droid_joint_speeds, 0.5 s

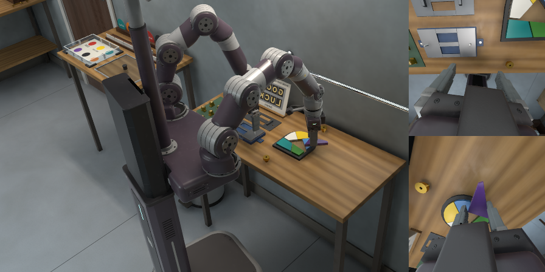R joints -12 47 18 78 -1 36 45, 517 -98 66, 1 -1 -100, -53 -85 0, 45. L joints -20 12 33 114 0 21 21, 340 86 125, 0 0 -100, 0 -100 0, 94. Torso joints 684. Base. Camera -429 -1226 1226, 32 73 -60, 87 -48 -13

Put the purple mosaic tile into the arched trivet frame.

[-0.22, 0.02, 0.04, 0.00, 0.02, -0.05, 1.71, 0.63, 0.00, 0.00, 0.00, 0.00, 0.00, 0.00, 0.00, 0.00, 0.000, 0.000, 0.000, 0.000]
